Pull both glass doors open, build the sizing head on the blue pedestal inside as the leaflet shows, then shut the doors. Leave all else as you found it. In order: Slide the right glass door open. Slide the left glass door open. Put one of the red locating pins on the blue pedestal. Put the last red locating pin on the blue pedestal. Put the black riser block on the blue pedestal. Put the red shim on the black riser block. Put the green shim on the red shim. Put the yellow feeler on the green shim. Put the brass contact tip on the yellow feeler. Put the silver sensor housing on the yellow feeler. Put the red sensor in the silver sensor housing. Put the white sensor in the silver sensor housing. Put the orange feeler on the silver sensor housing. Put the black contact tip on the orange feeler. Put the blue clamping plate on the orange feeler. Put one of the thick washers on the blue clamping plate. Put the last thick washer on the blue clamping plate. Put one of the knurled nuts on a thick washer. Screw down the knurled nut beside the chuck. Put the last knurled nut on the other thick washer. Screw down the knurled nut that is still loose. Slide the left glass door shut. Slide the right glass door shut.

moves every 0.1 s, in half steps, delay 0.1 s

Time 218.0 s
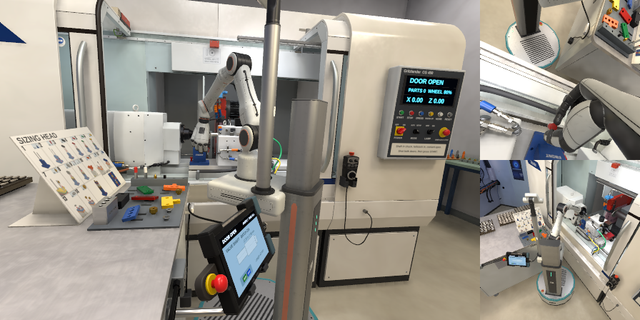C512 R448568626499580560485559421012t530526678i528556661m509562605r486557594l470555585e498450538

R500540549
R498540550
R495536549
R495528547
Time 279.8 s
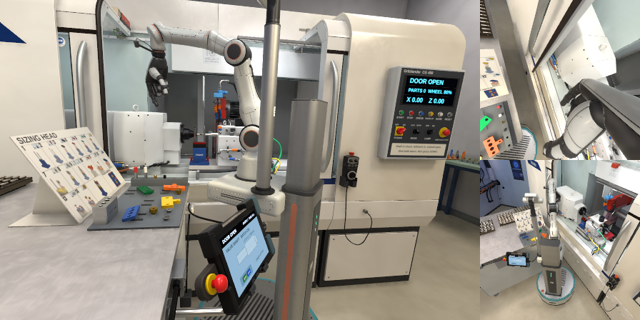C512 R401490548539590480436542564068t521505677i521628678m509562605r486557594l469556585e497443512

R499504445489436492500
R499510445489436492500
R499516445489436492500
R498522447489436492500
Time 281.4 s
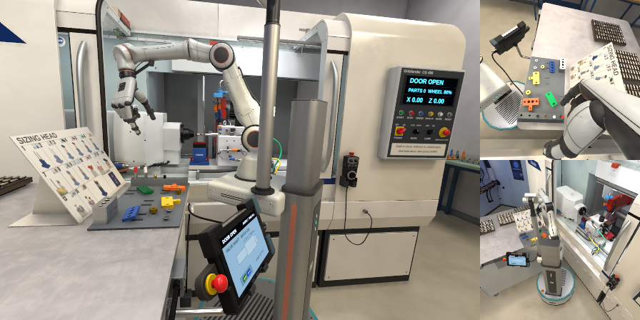C512 R398521506533586539484545412068t521505677i521628678m509562605r486557594l469556585e481449507

R510580448470442493500
R510584448471444490500
R511588445469442487500
R508590445470444484500
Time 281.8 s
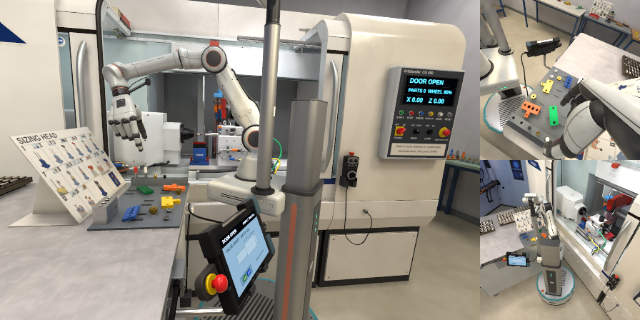C512 R399539493523592532528525407068t521505677i521628678m509562605r486557594l469556585e474453504

R508590449473448482500
R505598457479456481500
R505602469487468487500
R504590485492484493500
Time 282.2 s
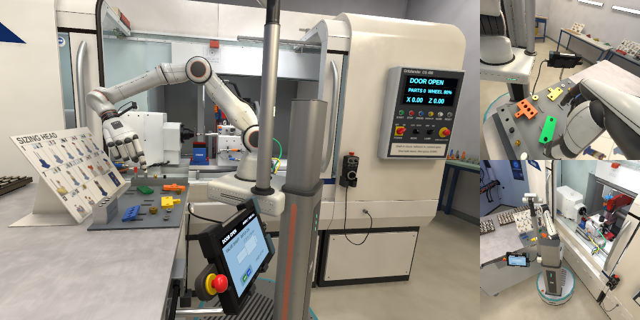C512 R400557483524594524560505420068t521505677i521628678m509562605r486557594l469556585e459464500

R504570494496494497500
R503548501
R503532501
R503514501
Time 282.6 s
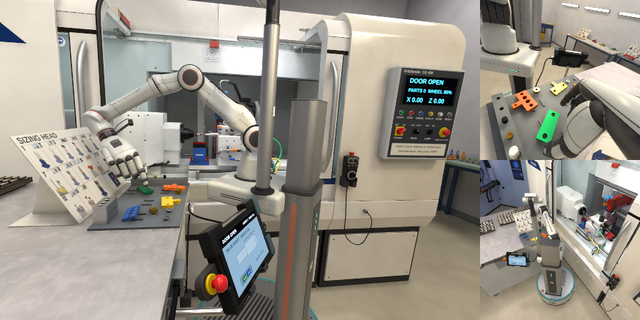C512 R400575481527594523566500425068t521505677i521628678m509562605r486557594l469556585e451472497

hold
hold
hold
hold
hold
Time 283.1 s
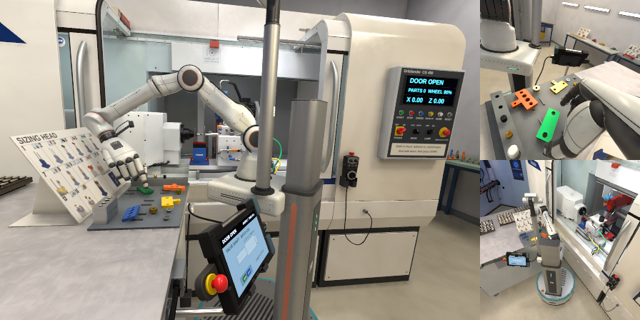C512 R400576481526594523566500425068t521505677i521628678m509562605r486557594l469556585e451472498

hold
R504498503
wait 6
R509506504500498500500
R516518510
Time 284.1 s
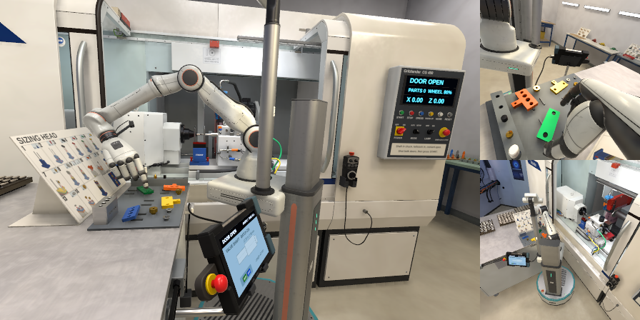C512 R400576481526594523566500425068t521505677i521628678m509562605r486557594l469556585e451472498

R520530513
R519534511
R512528505
R505516502
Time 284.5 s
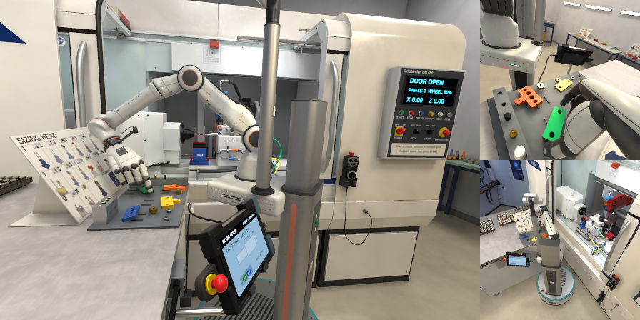C512 R404583484526594523567500425068t521505677i521628678m509562605r486557594l469556585e451472498

R503506501
hold
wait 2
Rt500504500i500496500
Rt500509500i500490500
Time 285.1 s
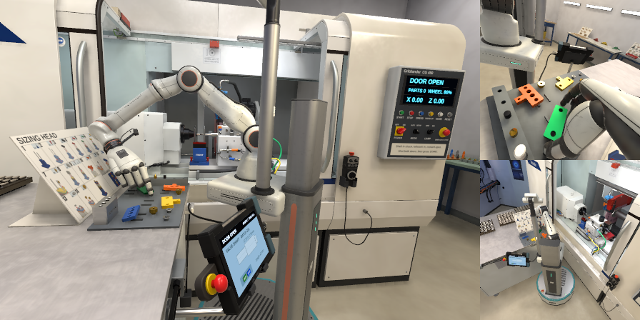C512 R404584484526594523567500425068t521505677i521628678m509562605r486557594l469556585e450473498

Rt500510500i500489500
Rt500510500i500489500
Rt500500499i501499500
Rt500507500i501492500m500500497r500501497l501500497
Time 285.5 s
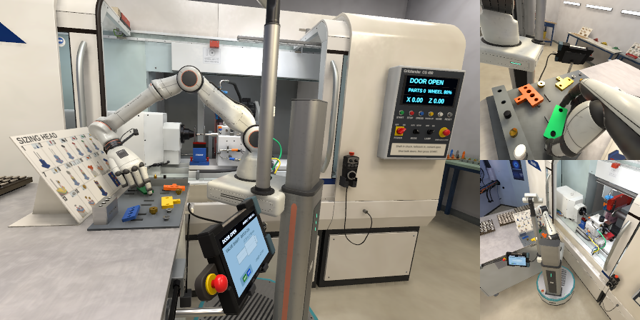C512 R404584484526594523567500425057t521512677i521619678m509562605r486557594l469556585e450473498

Rt501514499i502486499m500499495r500500496
Rt501517500i501484499r500500496l501501496
Rt501519499i501482499m500500495r500500496l501501496
Rt501520499i501481499m500500495r500500496
